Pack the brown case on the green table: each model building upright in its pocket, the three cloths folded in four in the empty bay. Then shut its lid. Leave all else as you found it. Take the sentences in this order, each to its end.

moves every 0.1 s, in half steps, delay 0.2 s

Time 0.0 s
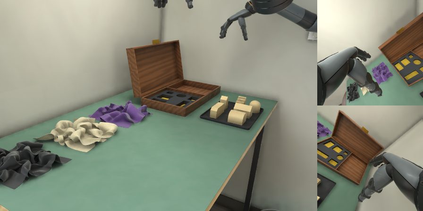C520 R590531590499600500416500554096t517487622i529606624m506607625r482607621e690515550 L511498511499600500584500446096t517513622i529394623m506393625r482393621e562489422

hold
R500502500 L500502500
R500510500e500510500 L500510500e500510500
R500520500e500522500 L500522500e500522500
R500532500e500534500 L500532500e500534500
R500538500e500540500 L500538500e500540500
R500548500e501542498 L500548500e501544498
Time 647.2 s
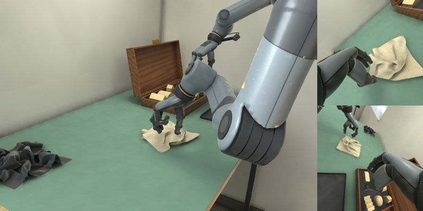C520 R545565533500600500411500454040t517519624i526575625m506575625r487540567e638468528 L509596454506600497590494456045t517484624i527420625m506423626r487460566e538549354

L530498516
L529498514498500495500t500499501
L529498514496498494500t500499500
L531500514496498494500
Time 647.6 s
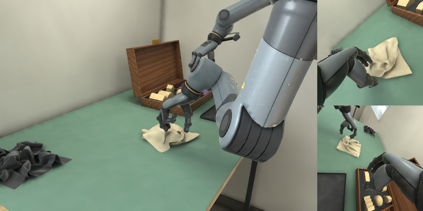C520 R545565533500600500411500454040t517519624i526575625m506575625r487540567e638468528 L515595457509599496590490457051t517488623i527420625m506420625r487460567e539550358

L530498516498500495500
L529498514498500495500
L529498514498498495500
L527500513497498496500
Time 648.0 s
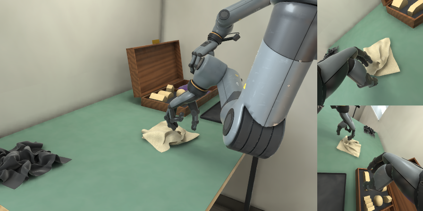C520 R545565533500600500411500454040t517519624i526575625m506575625r487540567e638468528 L522595460514599494589485458050t517486623i527420625m506420625r487460567e542551362

L521500512497498496500
L515498509
L509498504499500497500
L504500500
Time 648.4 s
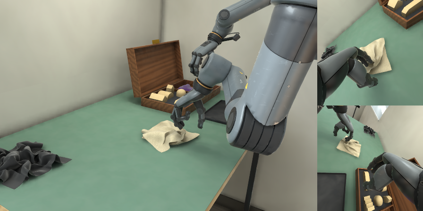C520 R545565533500600500411500454040t517519624i526575625m506575625r487540567e638468528 L527595463517598492590481460050t517486623i527420625m506420625r487460567e544552366

hold
L500500500
hold
L499504502
L500514500
L500524500
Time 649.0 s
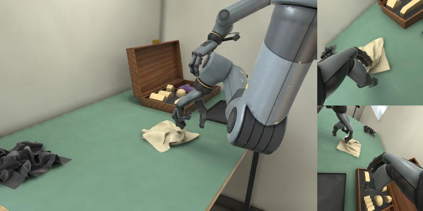C520 R545565533500600500411500454040t517519624i526575625m506575625r487540567e638468528 L528595463518598492589481460050t517487623i527420625m506420625r487460567e545552367

L500530500
L499530502e495498497
L497528501
L498520499
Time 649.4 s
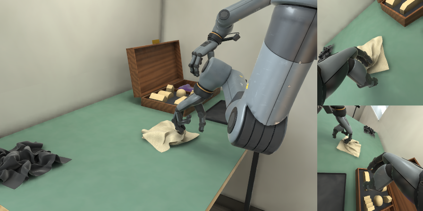C520 R545565533500600500411500454040t517519624i526575625m506575625r487540567e638468528 L528600464518598492589480460050t517487623i527420625m506420625r487460567e545552367

L500510500
hold
hold
hold
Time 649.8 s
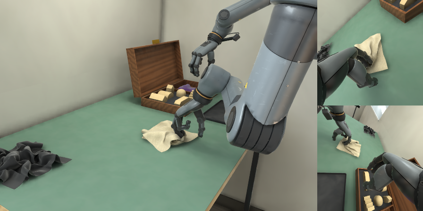C520 R545565533500600500411500454040t517519624i526575625m506575625r487540567e638468528 L528604464518598492589480460050t517487623i527420625m506420625r487460567e545552367

Lm500499499
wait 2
L501502498
hold
L500502500m500500501
L500504500
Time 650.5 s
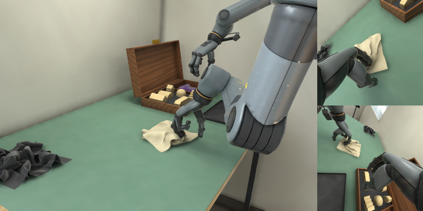C520 R545565533500600500411500454040t517519624i526575625m506575625r487540567e638468528 L528604464518598492589481460050t517486623i527420625m506420624r487460567e545552367

hold
Lm500501500
L501502498
Li500501500
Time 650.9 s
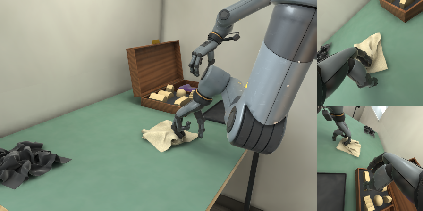C520 R545565533500600500411500454040t517519624i526575625m506575625r487540567e638468528 L528605464518598492589481460050t517486623i527420625m506420625r487460567e545552367

L500502500
hold
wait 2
L504500502
L507502503m500499500
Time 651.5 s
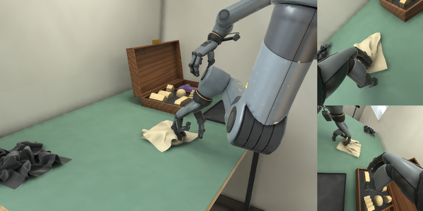C520 R545565533500600500411500454040t517519624i526575625m506575625r487540567e638468528 L528605464518598492589481460050t517486623i527421625m506420625r487460567e545552367

L512502508i500499500
L517502510
L519502511
L517504510
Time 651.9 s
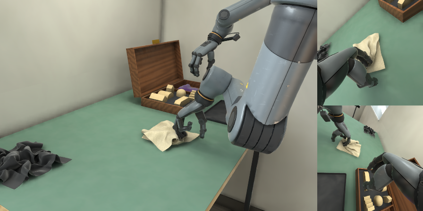C520 R545565533500600500411500454040t517519624i526575625m506575625r487540567e638468528 L530605465518598492589481460050t517486623i527420625m506420625r487460567e545552368

L516502512
L518502513
L519502511
L519502511
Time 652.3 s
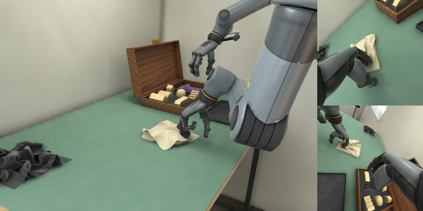C520 R545565533500600500411500454040t517519624i526575625m506575625r487540567e638468528 L534606467518598492589481460050t517486623i527420625m506420625r487460567e547552370

L519502511i500501500
L519502511m500501499
L515502509
L511502505
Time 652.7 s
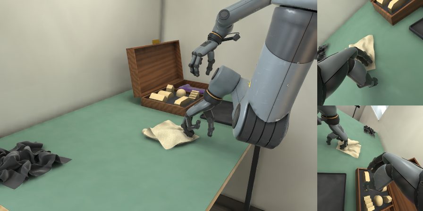C520 R545565533500600500411500454040t517519624i526575625m506575625r487540567e638468528 L538606470517598492590481460050t517486623i527420625m506420625r487460567e549552373

L505502503
Lm500500501
Lm500499501
hold
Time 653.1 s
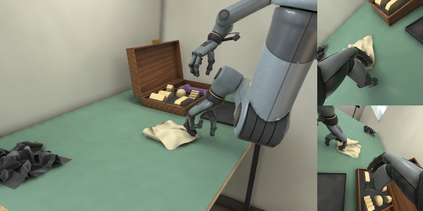C520 R545565533500600500411500454040t517519624i526575625m506575625r487540567e638468528 L540606471517598492590481460050t517486623i527420625m506420624r487460567e550552374

L500498500t500498500i500502500m500502500
L500490500i500501500m500501500
L500478500t501489499i500505500m500505499r500500499
L498462499t500496500i500504500m500504500r500500501
L499452497502500501500t500492499i500505499m500505499r500500499
L494454493502506501500t500502501i500501500m500500501r500500501
